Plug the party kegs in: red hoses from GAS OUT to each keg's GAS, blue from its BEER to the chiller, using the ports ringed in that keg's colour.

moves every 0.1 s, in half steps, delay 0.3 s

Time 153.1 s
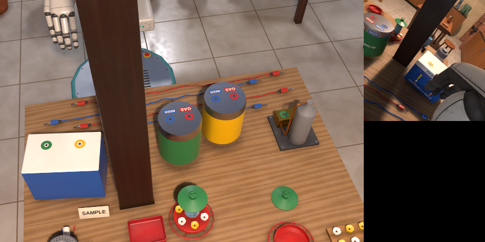C553 R399798583500600500520500402137t521485675i530648677m506649678r482650673l460647646e426729710

hold
Ri499500500m500498500
Ri497500500m500473498r500485502l500497502
Ri494500500m501437479r501441491l502469509
Ri493500499m502424446r502417458l509424494
Rm503447440r503432425l510415454
Rm502479459r502471436l506448436
Rr501495468l501487452
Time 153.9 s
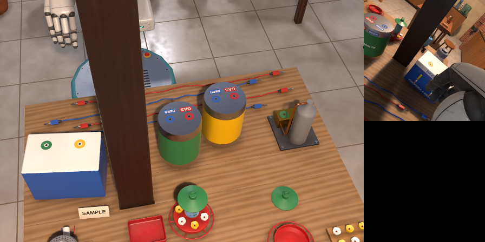C553 R399798583500600500520500402126t521485675i527648677m506615673r482624674l461637651e426729710

R500500500m500499491r501500492l500501483
Ri500501500m500500493r501500497l501502492
R510502499t500506501i500496500l501501495
R527508498t500511501i500490500r500500499
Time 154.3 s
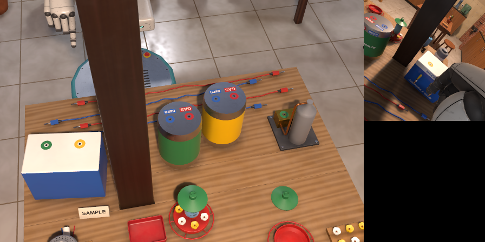C553 R399798583500600500520500402097t521484675i522643678m509562612r485557597l469554593e426729710

R545516496502500499500t500514501i500488500
R558522492503500497500t500513500i500489500
R573530491505500496500t500512500i500488500
R583538490507502496500t500512500i500488500
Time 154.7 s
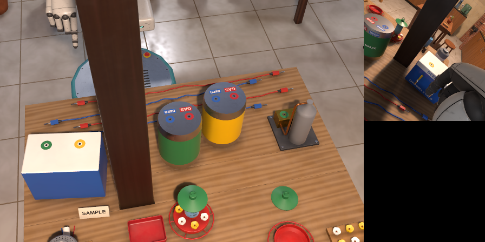C553 R402799583501600500520500402088t522491676i522637678m509562605r486557594l470555585e426729710

R593542489507502496500t500513500i500489500
R600544491506502494500t500512500i500488494
R609548492506502494500t500509498i500488487
R613550491506502494500t500509493i501488480
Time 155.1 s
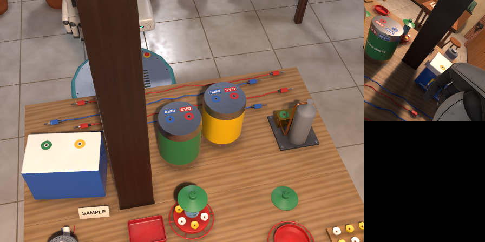C553 R417806581502600505519505402063t522507677i522621678m509562605r486557594l470555585e424729710

R617550491506502492500t501510485i502490485
R620550493504504492500t501508485i502491492
R620550493503504495500t500503491i501497498
R620550495502504493500t500506492i500497500
